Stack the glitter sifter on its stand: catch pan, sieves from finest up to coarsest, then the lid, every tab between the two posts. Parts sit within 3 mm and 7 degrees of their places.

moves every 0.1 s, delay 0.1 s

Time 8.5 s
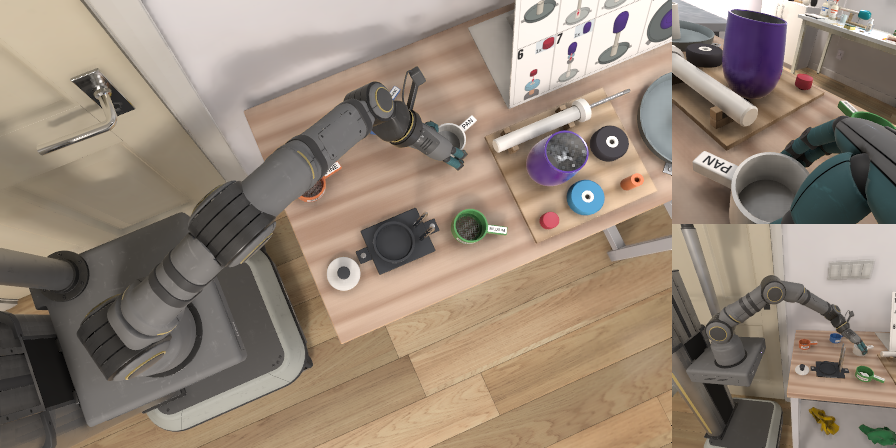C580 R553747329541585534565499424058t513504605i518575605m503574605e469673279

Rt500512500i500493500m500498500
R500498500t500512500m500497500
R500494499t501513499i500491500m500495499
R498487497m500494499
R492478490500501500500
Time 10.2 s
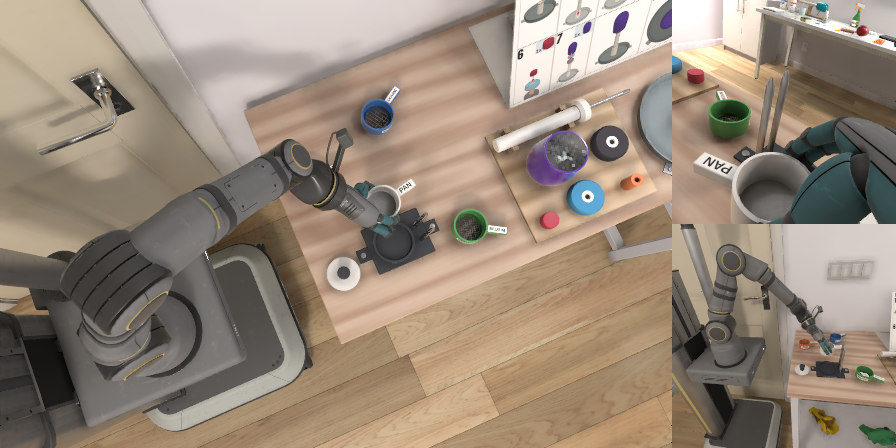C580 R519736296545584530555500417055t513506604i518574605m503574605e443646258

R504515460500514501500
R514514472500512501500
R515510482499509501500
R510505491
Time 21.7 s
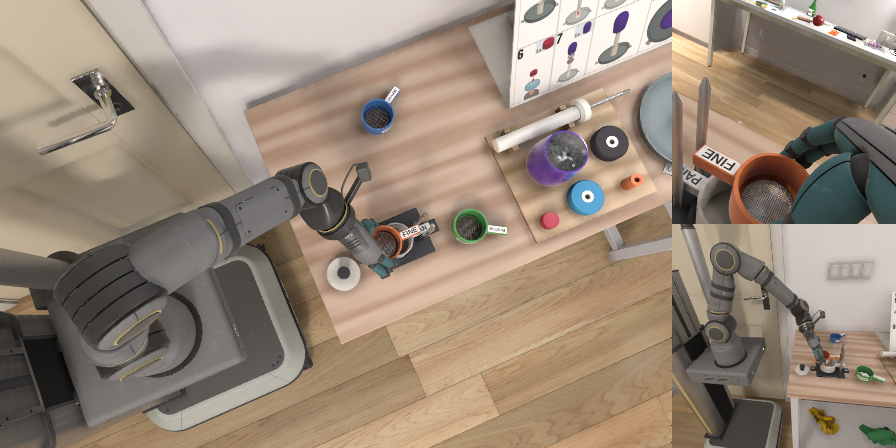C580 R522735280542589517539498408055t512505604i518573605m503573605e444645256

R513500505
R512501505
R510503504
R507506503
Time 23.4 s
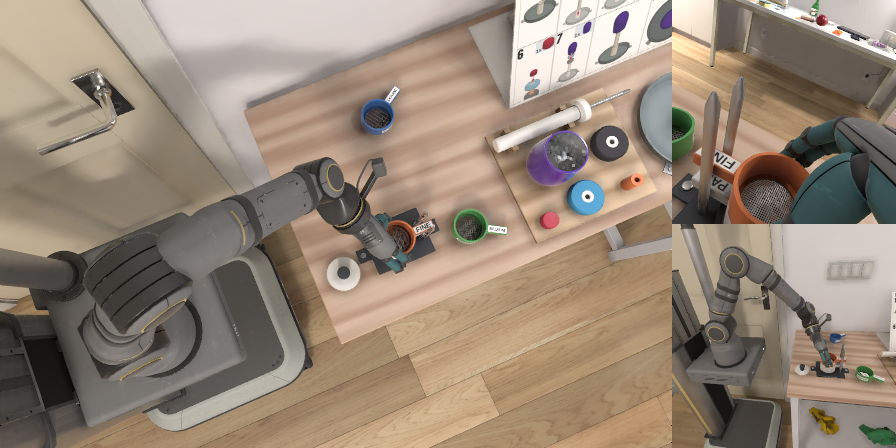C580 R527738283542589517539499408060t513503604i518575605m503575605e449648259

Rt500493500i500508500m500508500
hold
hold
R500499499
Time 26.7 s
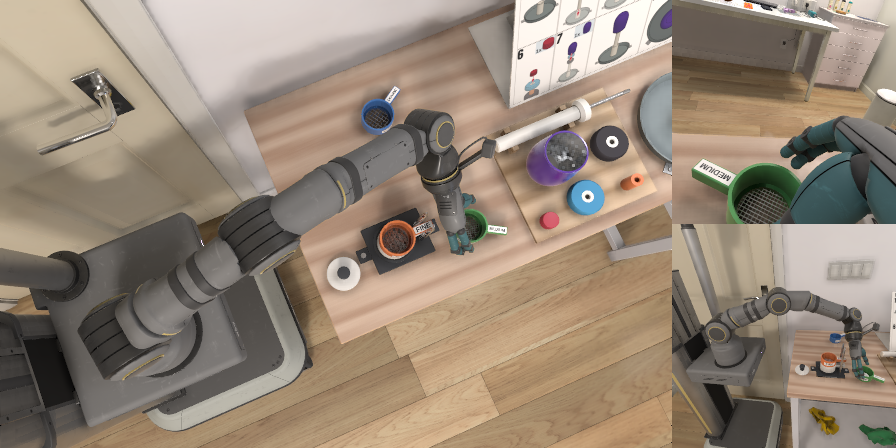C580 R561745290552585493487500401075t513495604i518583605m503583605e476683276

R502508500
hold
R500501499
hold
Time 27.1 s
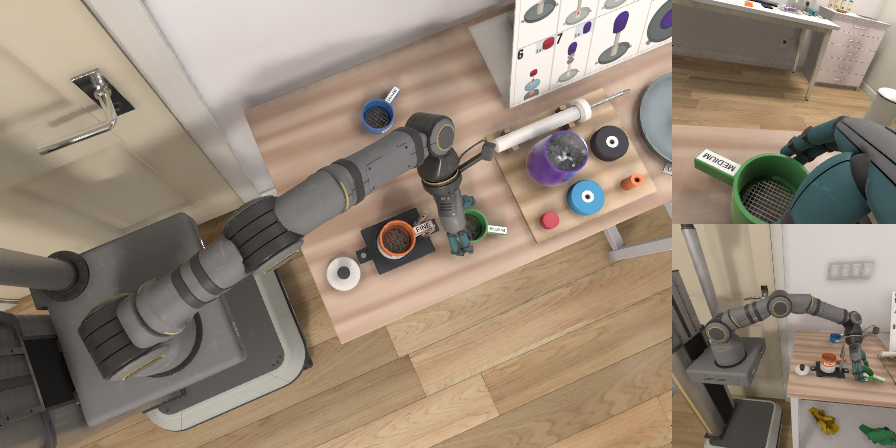C580 R561748290552585493487500401075t513495604i518583605m503583605e477685277

hold
hold
R500499500t500506500i500494500m500495500
Rt500512500i500489500m500489500
Rt500504501i499497501m500499500
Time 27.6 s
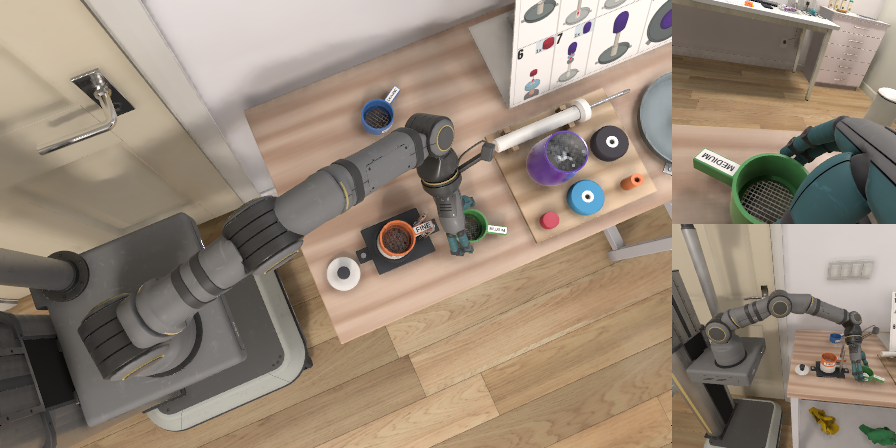C580 R561748290552585493487500401069t513498605i518580605m503581605e477685277

Rt500508501i499495501m500498500
Rt500503500i500496500m500496500
Rt500500499i500499499m500495500
Rt500494499i500505499m500495500
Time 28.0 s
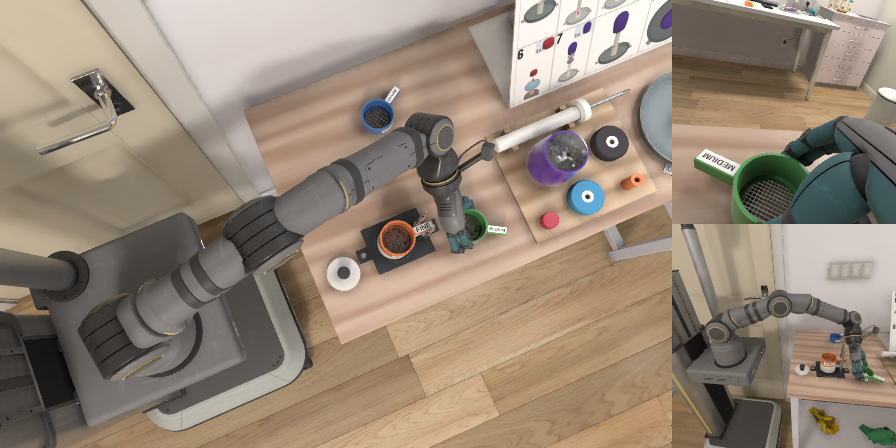C580 R561748290552585493487500401057t513505605i518574606m503575605e477685277

Rt500501500i500501500m500501500
Rt500510500i500494500m500497499
Rt501515500i500490500m500496499
R500496499
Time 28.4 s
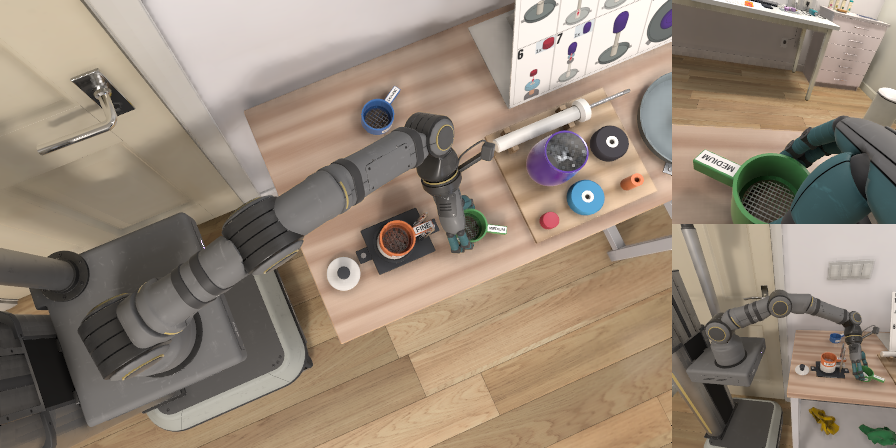C580 R561748290552585493487500401056t513505605i518574605m503574605e477685277

R500491498t500512500i500492500m500494500
R498479496500499500500t500512499
R496466492500498500500
R493454487500497501500
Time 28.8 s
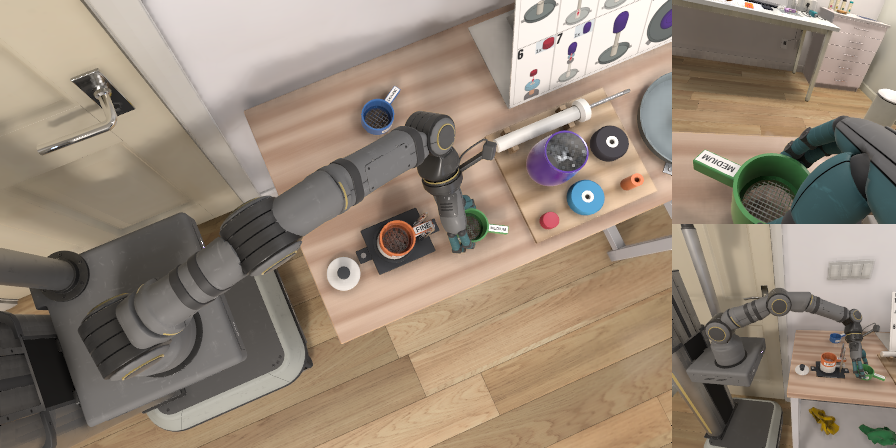C580 R561744289552585493487500401055t513505605i518573605m503573605e476684276

R490446481500496501500
R487443477500495501500
R484443474500494501500
R477448472500492501500
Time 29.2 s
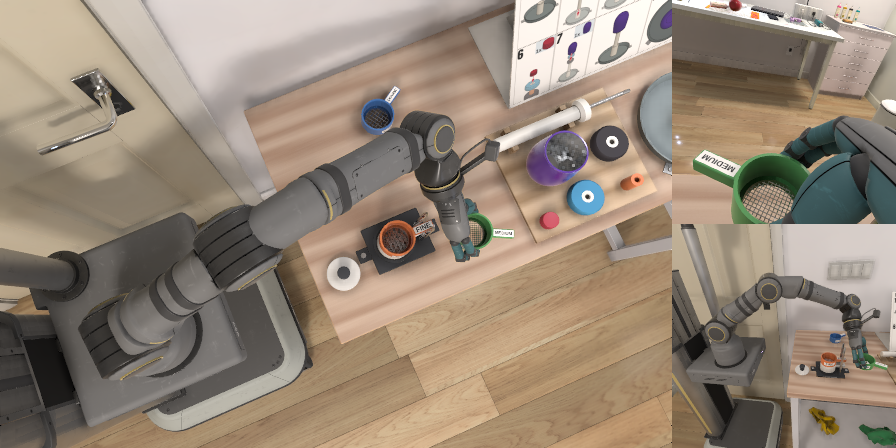C580 R558727283552586496492500400055t512505604i518573605m503573605e471670271

R468457470500491501500
R457472471500490500500
R450490473500489500500t501511500i499494500
R445508477500489500500
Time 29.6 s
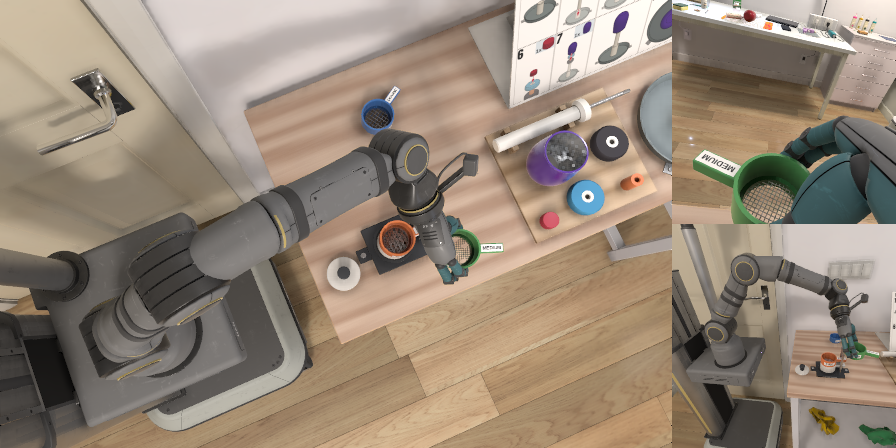C580 R547713274552586502503500400055t512505604i518573605m503573605e458653261

R444521482500489500500
R447528490500488500500t501512500i500493500
R451531500500486500500
R461529512500484501500
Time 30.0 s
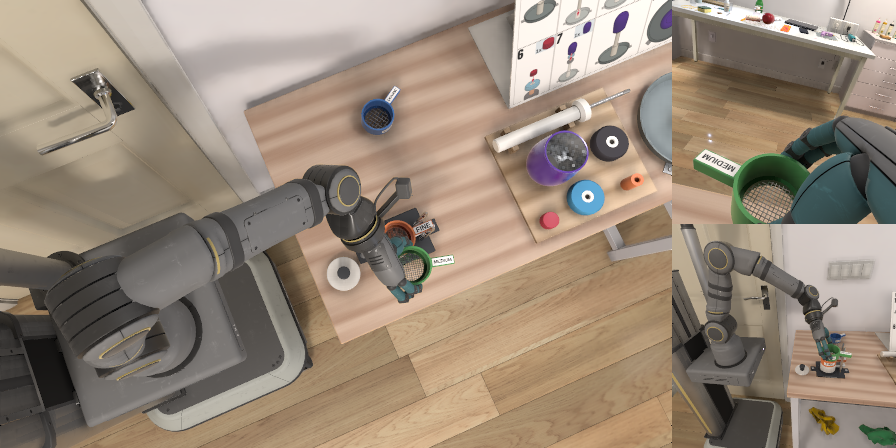C580 R529719269552585509517500401055t513505605i517573605m503573605e442644253

R475524523500483501500
R488516528500485501500
R497510525500489500500
R501505517500493500500
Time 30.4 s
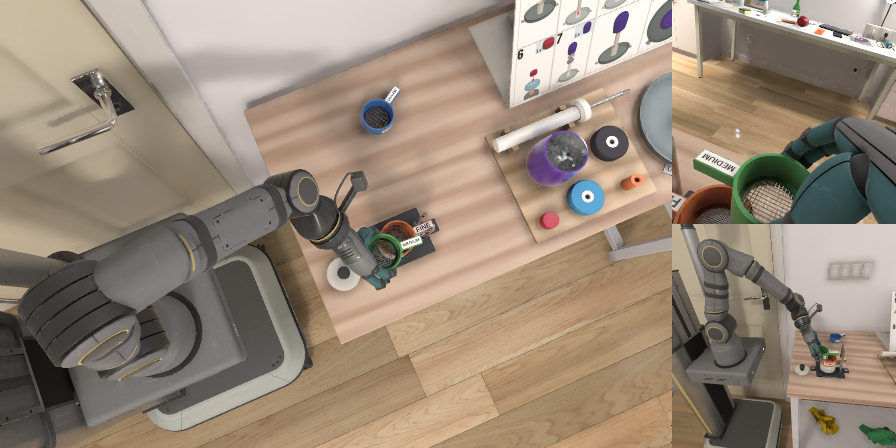C580 R520727277549585518535500406055t513505605i518573605m503573605e436643251

R502501509
hold
hold
R500500500
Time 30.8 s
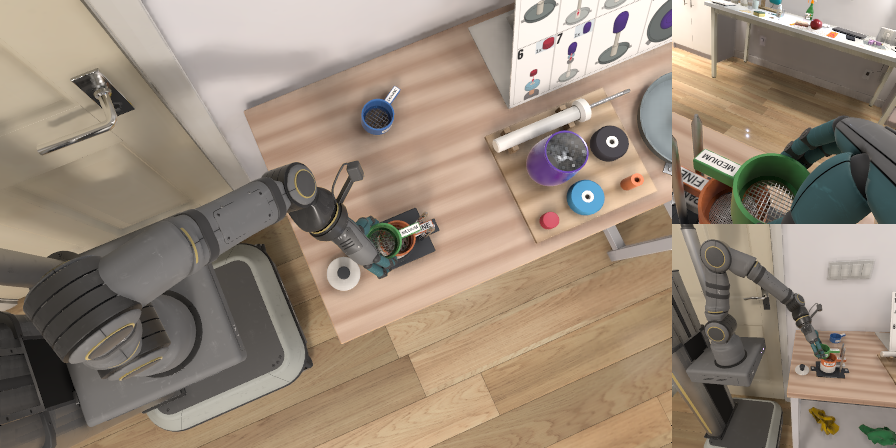C580 R520728280549585520539500408055t513505605i518573605m503573605e437643252

Rt500513499m501494499
hold
R503501500
R506501501499501500500
R509502502
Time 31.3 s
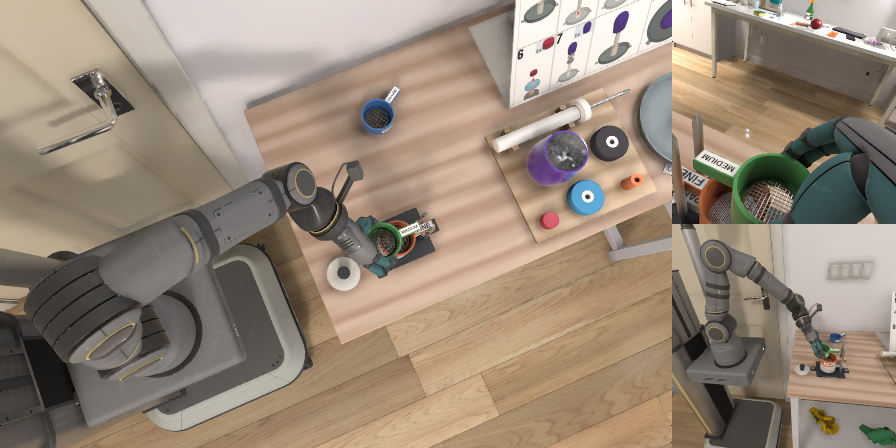C580 R520728280549585520539500408055t513505604i518573605m504573605e438643252

R512502504498501499500t499512500m500495499
R513501505
R514501505t500511500i500494500
R512502504t501512500
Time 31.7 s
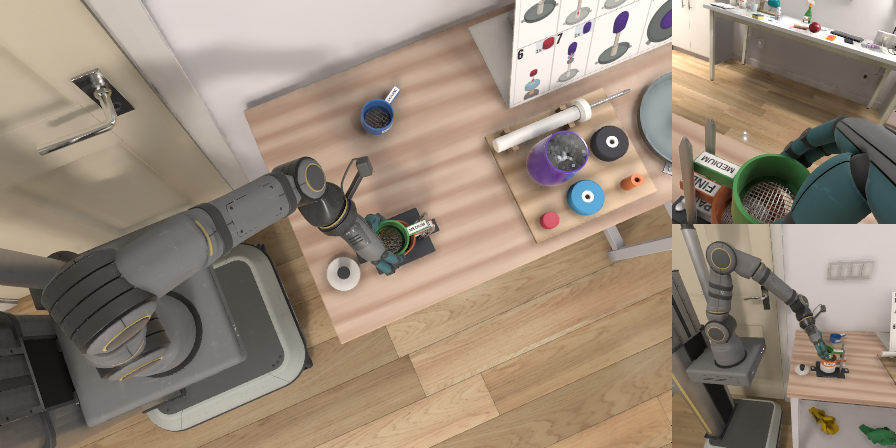C580 R524728281549585518538498407055t512505605i518573605m503573605e441644254

R511504503i499493500
R507507502
R504507501
R501507500
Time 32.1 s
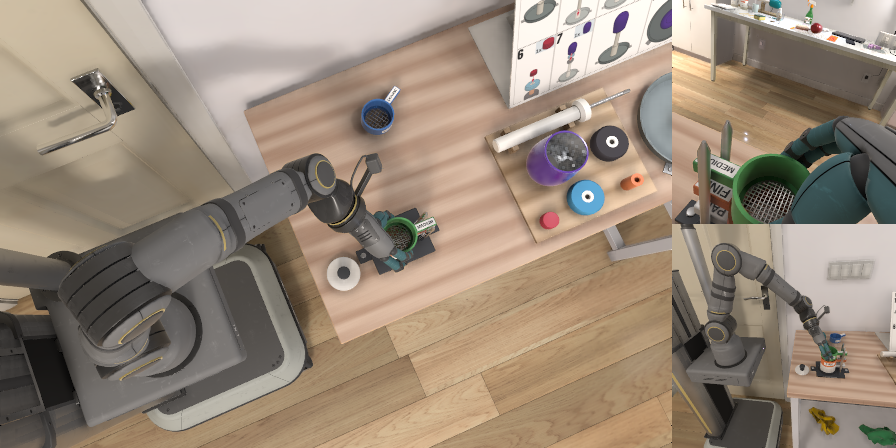C580 R527730283549585518538498407055t512505605i517572605m503573605e444646256

hold
hold
hold
R501501500
hold
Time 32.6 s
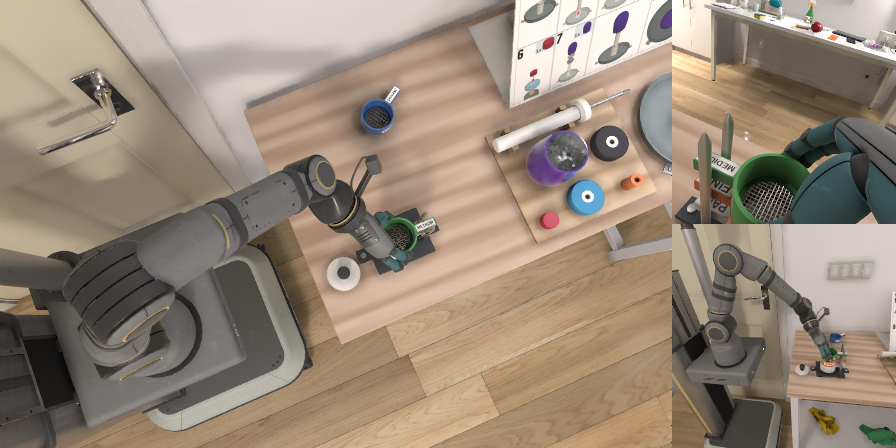C580 R527731283550585518538498407055t513505605i517572605m503573605e445646256

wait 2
Rt500506500i500497500m500497500
Rt499500500i500499500m500500501
Rt500499500i500501500m500501500
Rt500499500i500502500m500502500
Rt500498500i500503500m500503499
Rt500497500i500503500m500503500
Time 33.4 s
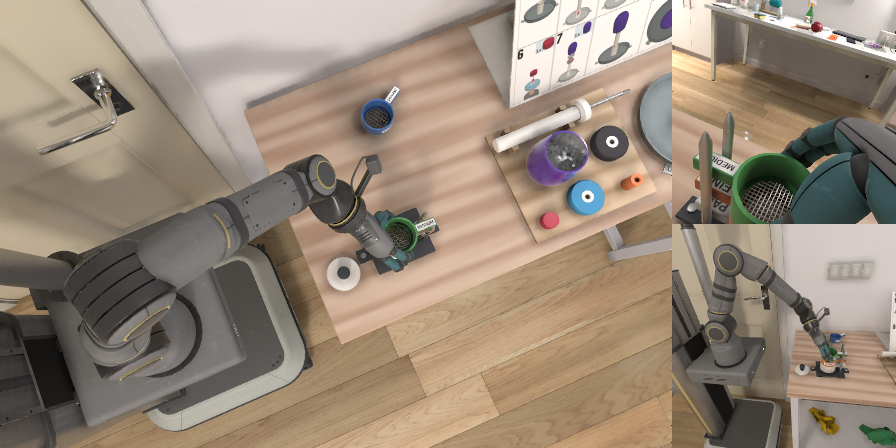C580 R527732283550585518538498407059t514503605i518574605m503574605e446646257

Rt499493500i500508500m500508500
hold
hold
hold
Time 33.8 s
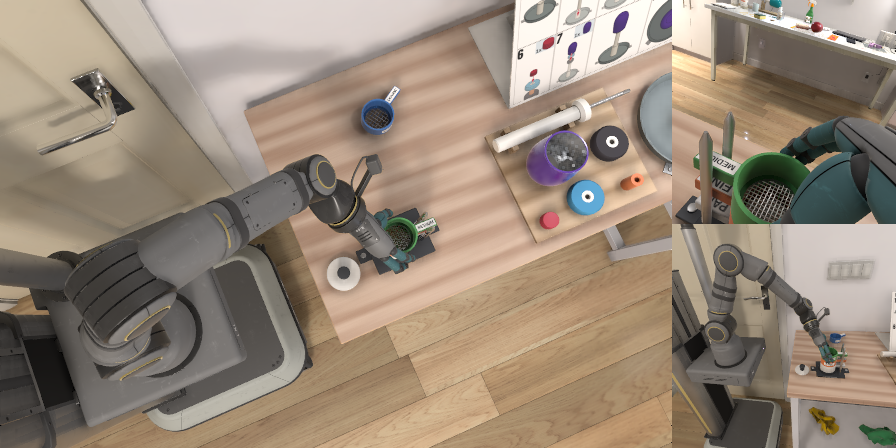C580 R527732283550585518538498407073t513497605i518582605m503582605e446646257

R499497499
R498491499
R496483505500497501500
R495475514501493501500
R495474526501488501500
